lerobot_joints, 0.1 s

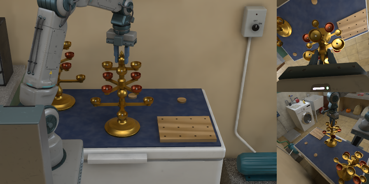R joints 40 15 5 99 -1 67 165, 437 -272 335, -1 1 -100, -33 -94 0, 29. Torso joints 606. Base. Camera -1047 -278 1019, 87 -4 -49, -4 -100 1
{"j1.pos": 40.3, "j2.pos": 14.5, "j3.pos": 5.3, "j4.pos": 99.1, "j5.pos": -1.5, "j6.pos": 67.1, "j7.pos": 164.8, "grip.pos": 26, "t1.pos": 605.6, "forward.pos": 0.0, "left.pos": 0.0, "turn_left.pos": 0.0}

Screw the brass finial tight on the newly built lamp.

{"j1.pos": 40.3, "j2.pos": 14.5, "j3.pos": 5.3, "j4.pos": 99.1, "j5.pos": -1.4, "j6.pos": 67.1, "j7.pos": 165.3, "grip.pos": 40, "t1.pos": 605.6, "forward.pos": 0.1, "left.pos": -0.1, "turn_left.pos": 0.0}
